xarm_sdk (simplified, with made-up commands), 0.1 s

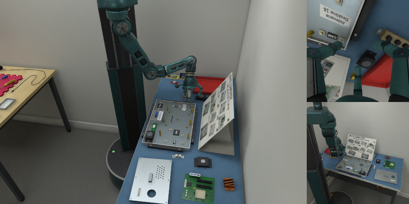R 130 407 59, -1 17 -99, -85 52 10, 78, tips 0 -47 152, 41 24 152, -41 24 152. Base. Camera 1351 -105 1043, -77 15 -62, 23 97 -5
arm.set_servo_cartesian([130.4, 406.5, 59.2, 174.5, 7.9, -122.5])
arm.set_gripper_position(448)
arm.move_thumb(0.0, -47.3, 152.2)
arm.move_index(41.0, 23.7, 152.3)
arm.move_middle(-40.9, 23.6, 152.2)
base.move(0.0, 0.0, 0.0)

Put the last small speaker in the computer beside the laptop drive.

arm.set_servo_cartesian([130.2, 407.1, 59.1, 174.5, 7.8, -122.5])
arm.set_gripper_position(452)
arm.move_thumb(0.0, -47.5, 152.3)
arm.move_index(41.1, 24.1, 152.4)
arm.move_middle(-41.2, 24.2, 152.1)
base.move(37.5, 1.9, 6.1)
